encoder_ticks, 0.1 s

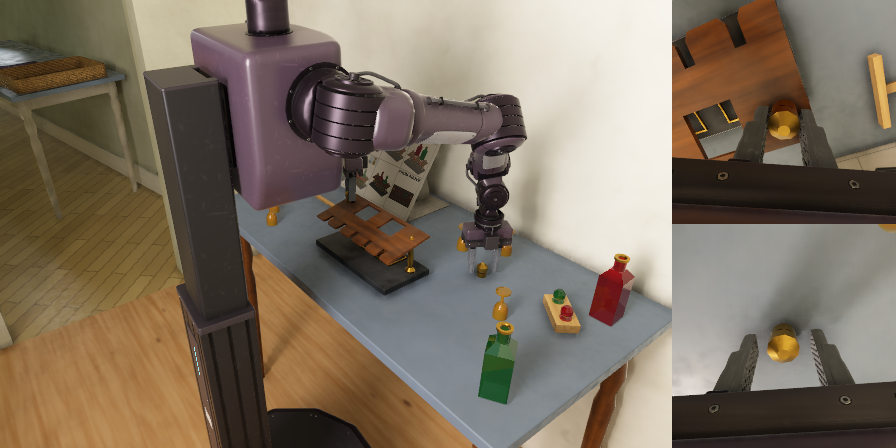R joints 80 4 -127 55 -53 11 -95, 545 -77 26, 0 -1 -100, 89 -45 0, 47. L joints 90 64 -115 120 -68 -12 124, 360 260 140, -1 -1 -100, 34 94 -1, 27. Torso joints 818. Base. Camera -307 -869 780, 42 76 -49, 87 -49 -3
2953,2097,607,2669,1445,2175,962,47,3068,2772,744,3411,1274,1916,3458,27,818,0,0,2048

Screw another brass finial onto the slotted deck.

2953,2096,607,2668,1445,2176,962,7,3068,2772,744,3410,1274,1916,3457,0,818,0,0,2048
